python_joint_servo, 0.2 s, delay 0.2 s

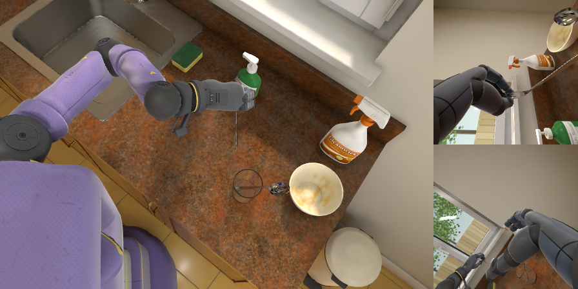R joints 37 23 -13 124 -110 51 -97, 477 -87 1245, -7 99 12, 100 8 -3, 83, tips 17 -11 104, 26 92 107, 7 92 107. L joints 64 59 -38 132 24 -91 13, 518 347 1197, 51 59 -62, -86 39 -33, 0, tips 17 -33 104, 26 -47 106, 7 -47 106. Torso joints 368. Camera 376 -36 1836, 10 38 -92, 99 -12 6
right.servo_j([0.651, 0.403, -0.220, 2.156, -1.923, 0.887, -1.698])
right.gripper.move(0.083)
right.move_thumb(0.017, -0.011, 0.104)
right.move_index(0.026, 0.092, 0.107)
right.move_middle(0.007, 0.092, 0.107)
left.servo_j([1.116, 1.030, -0.669, 2.299, 0.414, -1.583, 0.219])
left.gripper.move(0.000)
left.move_thumb(0.017, -0.033, 0.104)
left.move_index(0.026, -0.047, 0.106)
left.move_middle(0.007, -0.047, 0.106)
torso.move(0.368)

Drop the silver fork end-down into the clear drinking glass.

right.servo_j([0.651, 0.403, -0.220, 2.157, -1.924, 0.887, -1.697])
left.servo_j([1.214, 0.790, -0.859, 2.187, 0.295, -1.576, 0.019])
left.move_thumb(0.018, -0.044, 0.099)
left.move_index(0.026, -0.038, 0.101)
left.move_middle(0.007, -0.043, 0.104)
